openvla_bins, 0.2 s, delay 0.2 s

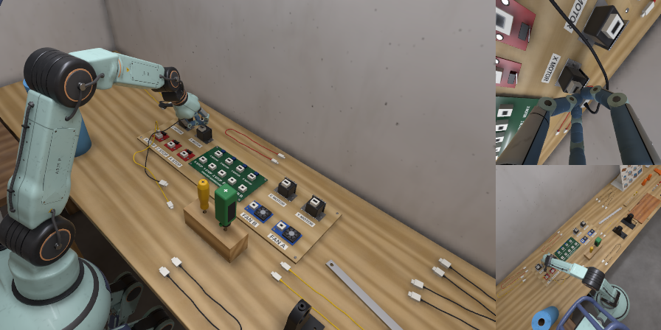R -176 -157 1214, 30 39 87, 62 -78 14, 5, tips 0 -1 144, 14 4 145, -14 5 146. Base. Camera 1679, 4 -73 -69

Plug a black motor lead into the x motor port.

128 129 129 128 128 128 2 128 128 128 128 128 128 128 128 128 128 128 128
